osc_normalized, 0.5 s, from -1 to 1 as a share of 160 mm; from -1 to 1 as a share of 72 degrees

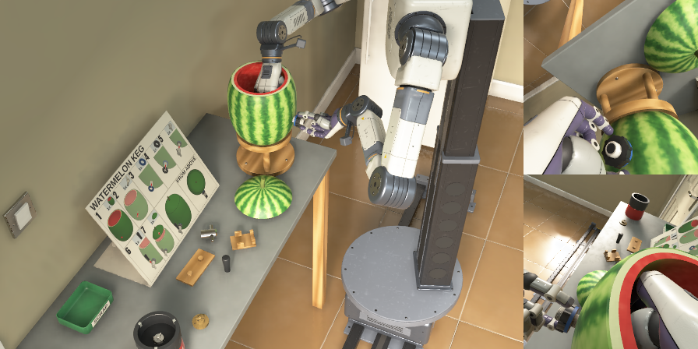R 432 27 230, -30 6 -95, 40 91 -7, 0, tips 16 38 124, 16 54 126, 6 45 63, -10 43 56, -22 41 51. L 369 51 195, 94 -34 0, 8 22 97, 31, tips 15 -15 125, 15 -79 126, 6 -44 68, -10 -41 60, -22 -39 55. Base. Camera 323 1679 1593, 8 -71 -70, -100 -6 -5

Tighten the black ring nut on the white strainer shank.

[0.000, 0.000, 0.000, 0.000, 0.000, 0.000, 0.99, 0.000, 0.000, 0.000, 0.000, 0.000, 0.000, 0.000, 0.000, 0.000, 0.000, 0.000, 0.000, 0.000, 0.000, 0.000, 0.004, -0.007, -0.002, -0.591, 0.213, -0.001, 0.36, -0.001, -0.006, 0.000, 0.000, 0.000, 0.000, 0.000, 0.001, 0.023, 0.001, 0.001, 0.018, 0.004, 0.002, 0.015, 0.000, 0.000, 0.000]
